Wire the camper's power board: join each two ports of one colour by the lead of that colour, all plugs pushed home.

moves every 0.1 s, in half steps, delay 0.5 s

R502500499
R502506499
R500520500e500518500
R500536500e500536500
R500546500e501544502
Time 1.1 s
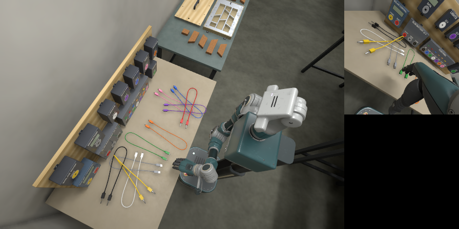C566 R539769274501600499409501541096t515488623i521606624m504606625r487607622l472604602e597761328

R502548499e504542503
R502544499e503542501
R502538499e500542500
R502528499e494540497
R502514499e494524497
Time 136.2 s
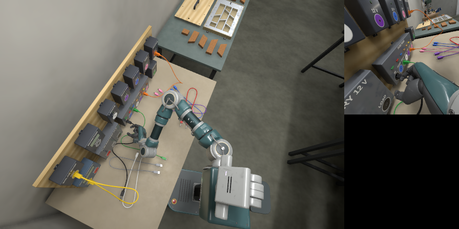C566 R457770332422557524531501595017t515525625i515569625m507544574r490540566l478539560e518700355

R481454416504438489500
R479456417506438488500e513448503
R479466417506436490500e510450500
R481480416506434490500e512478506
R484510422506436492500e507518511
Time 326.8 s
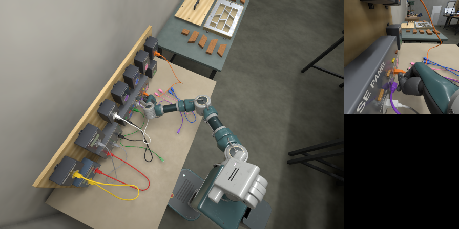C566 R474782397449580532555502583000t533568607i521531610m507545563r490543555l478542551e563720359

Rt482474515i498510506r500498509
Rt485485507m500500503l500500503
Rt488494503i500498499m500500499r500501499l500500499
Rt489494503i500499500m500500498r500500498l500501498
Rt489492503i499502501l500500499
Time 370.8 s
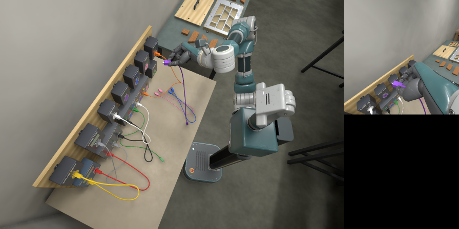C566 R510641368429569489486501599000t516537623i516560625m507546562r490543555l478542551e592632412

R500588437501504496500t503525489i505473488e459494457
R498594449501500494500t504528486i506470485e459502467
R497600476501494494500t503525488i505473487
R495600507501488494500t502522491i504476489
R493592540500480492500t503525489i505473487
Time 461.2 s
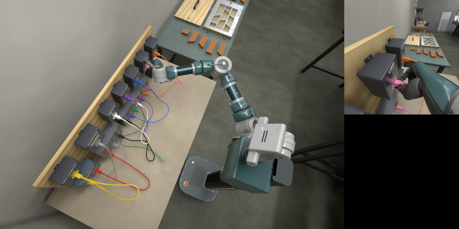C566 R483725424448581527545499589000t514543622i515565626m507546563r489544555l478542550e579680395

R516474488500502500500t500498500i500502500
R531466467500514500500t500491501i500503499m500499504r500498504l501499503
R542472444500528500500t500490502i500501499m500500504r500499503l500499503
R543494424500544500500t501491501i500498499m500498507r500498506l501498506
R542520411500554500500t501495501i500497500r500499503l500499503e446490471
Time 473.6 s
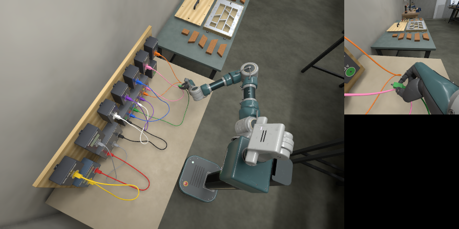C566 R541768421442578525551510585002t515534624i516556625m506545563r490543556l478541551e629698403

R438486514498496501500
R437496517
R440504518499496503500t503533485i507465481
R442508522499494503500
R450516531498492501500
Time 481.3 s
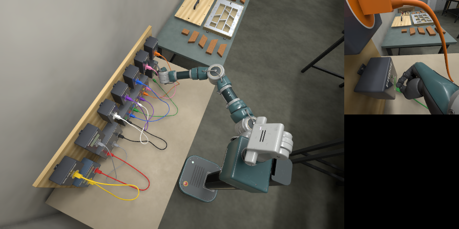C566 R494771448443578527562518577000t510546621i521544623m506544572r490540564l479539557e581699398

R510550489506504504500t502499501i498502500
R503550488506504504500
R501542488506502504500i498500499
R502532490504502503500t501501500
R502520495503502501500i498500499
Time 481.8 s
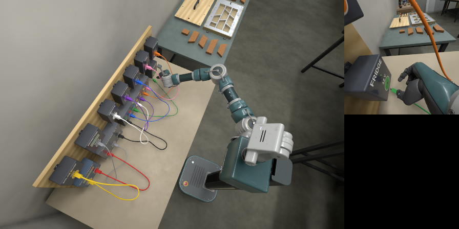C566 R499777447442575531562516577012t511528623i520565626m506544574r490540566l479539559e585700400

R502512495503502501500t501500500i498500500
R500506496
Rt502500500
hold
hold
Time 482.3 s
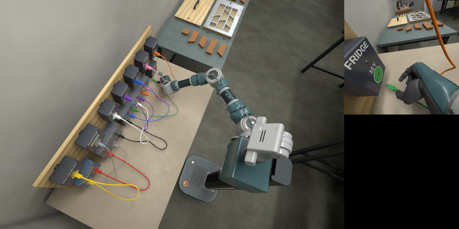C566 R500788445440572536564515576012t513528624i517566625m506544575r490540566l478539560e582707398

hold
R495502503504500498500
R485510510506500495500
R472522516508500494500
R466530521508500494500
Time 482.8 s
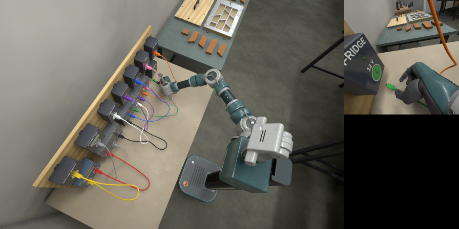C566 R500790445440571537564514575012t515528624i516566626m506544575r490540566l478539560e580708398

R471532518508500494500
R481530511508500494500
R491520504508500494500
R496512502506500495500
hold
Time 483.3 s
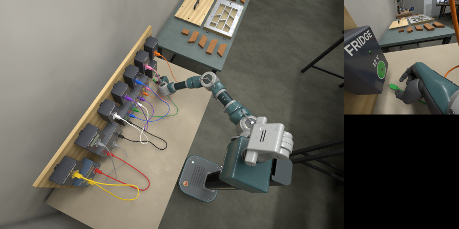C566 R496792448443572540564510576012t515528624i516566626m506544575r490540566l478539560e575711395

R503500496502500499500
hold
hold
hold
Rt500501500i500498500
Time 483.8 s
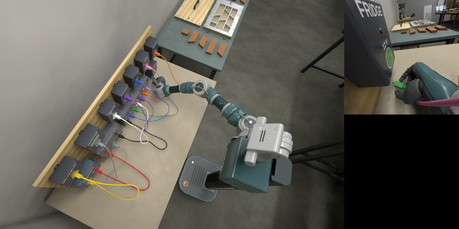C566 R491800451447572544564500576012t515528624i516566626m506544575r490540566l478539560e565720387

R501496497t500504500i500495500
Ri500495500
Ri500494500
Rt499503500i500494500
Ri501494500
Rt500499500i501498499
Rt501512497i502486495m500500498r500500499l500500499
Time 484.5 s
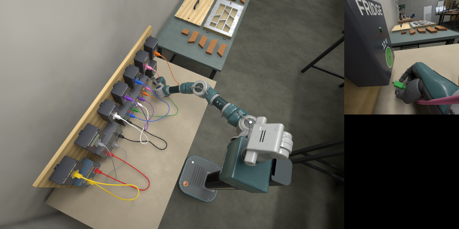C566 R491800451447572545564500576010t515529624i516564626m506544575r490540566l478539560e565720386

Rt503525491i505474488m500500497r500500497l501500497
Rt504535484i507466481m500500497
Ri507467482m500500497r500500497l501501497
Rm500500497r500500497l501500497
Rm500500497r500500497l500500498
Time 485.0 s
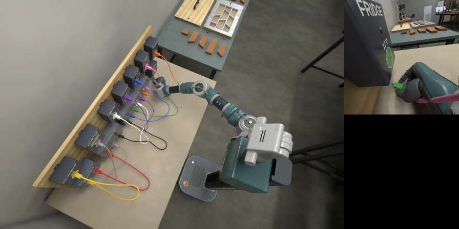C566 R491800451447572545564500576005t515531624i516558626m506544575r490540566l478539560e565720386

Rt505534484i507466481m500500497r500500497l500500498
hold
Rm500500497r500501497l500501498
hold
Rm500500497l500501498
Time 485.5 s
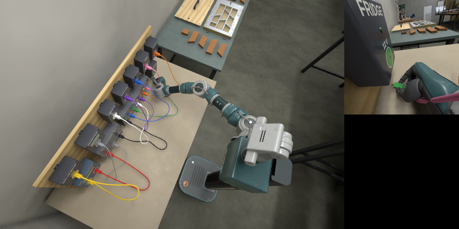C566 R491800451447572545564500576001t514534624i516556625m507544570r490540562l479540556e565720386

Rm500500497r500501498
hold
hold
Rm500501499r499502499l500501499
hold
R506494495
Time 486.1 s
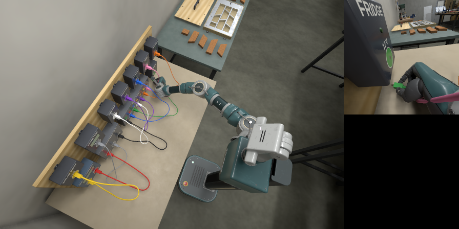C566 R491800451447572545564500576001t514534624i516556626m507544565r490541558l478541552e565720386

R512490492499498503500
R520484486497496504500
R531478481497494504500
R538472477496490502500
R542468477495488503500e553456537
R538460482495488504500e558456532
R531452485496486502500
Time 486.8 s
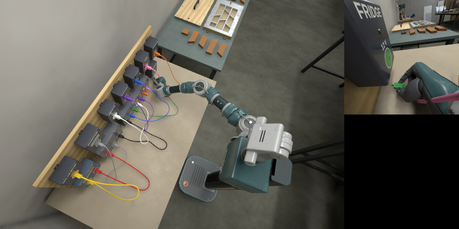C566 R492800451447572544564500577002t513534624i516556626m507545563r490543556l478542551e567719388

R521446492496484502500
R513444498496484502500
R506446504496486502500
R503448505496486502500
R498456505495488503500
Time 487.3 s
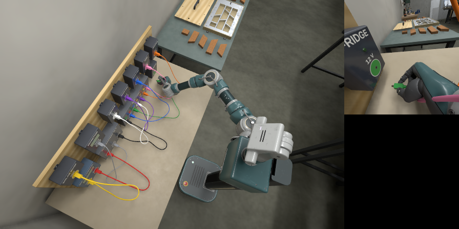C566 R500793446441572537558505581001t512534624i516556626m507545563r490543556l478542551e581708398

R494466505495492503500
R493476503497494504500
R496484502497496504500
hold
hold
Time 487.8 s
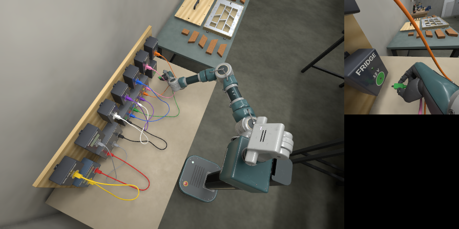C566 R504778446435572525545509589001t511534623i517556626m507545563r490543556l478542551e595700403

hold
hold
hold
hold
hold
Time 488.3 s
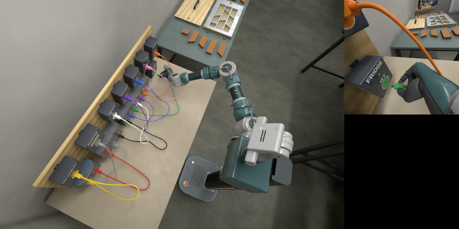C566 R502772447432571519540514591001t511534623i517556626m507545563r490543556l478542551e598698403

hold
hold
R496496497501510502500
R493496499501520502500
R491496500502524504500
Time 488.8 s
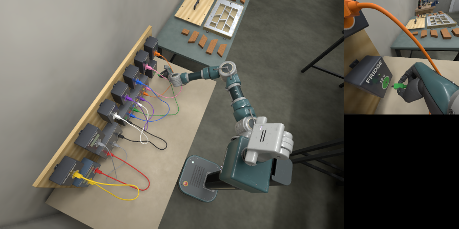C566 R502772447432571519540514591001t511534623i517556626m507545563r490543556l478542551e598698403

R490496498502522504500
R493496499501516502500
R495496498501510502500
hold
hold
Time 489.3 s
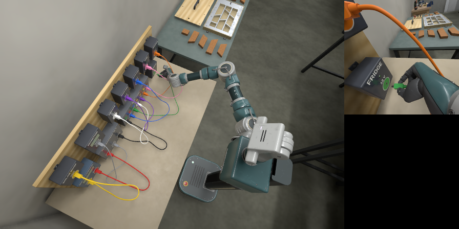C566 R502772447433570524546514588001t511534623i517556626m507545563r490543556l478542551e595698403

hold
hold
hold
hold
R498496501494504501500
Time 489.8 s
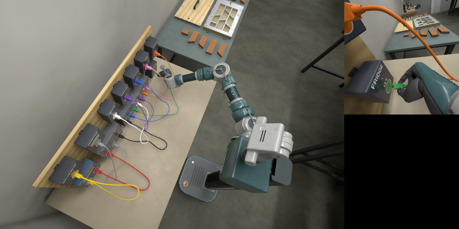C566 R500771448435569534557514581001t511534623i517556626m507545563r490543556l478542551e589699401

R495496504489506501500
R491496504491504500500
R491498500
R491498500
R491498500e482498495
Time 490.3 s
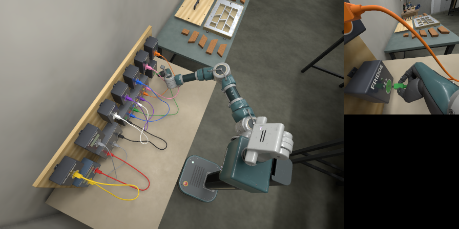C566 R500771448435569534557514581001t510534623i517556626m507545563r490543556l478542551e589699401

hold
hold
hold
hold
hold
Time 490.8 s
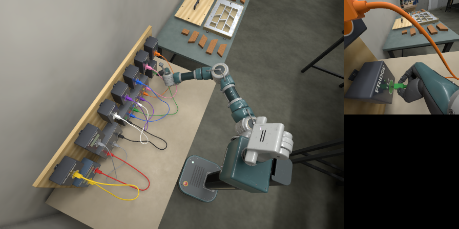C566 R498771449436571531559519578001t510534623i517556626m507545563r490543556l478542551e587699400

hold
R493498495501504502500t511538481i508461476
R488498493502508504500t511541478i509459473
R486500494502506504500t512542477i510458472
R484500494502504504500i510456470
Rt512540478
